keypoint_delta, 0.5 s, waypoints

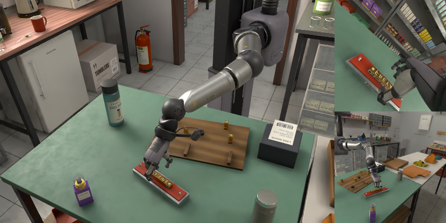R -57 689 615, 3 100 -3, -69 0 -73, 37, tips 13 5 94, 13 73 95, 5 36 62, -8 33 56. Base. Camera 749, -3 59 80, 100 5 0

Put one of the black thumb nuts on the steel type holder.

R501494499503501504497501498t500500500i500500500m500500499r500500499 B496498499
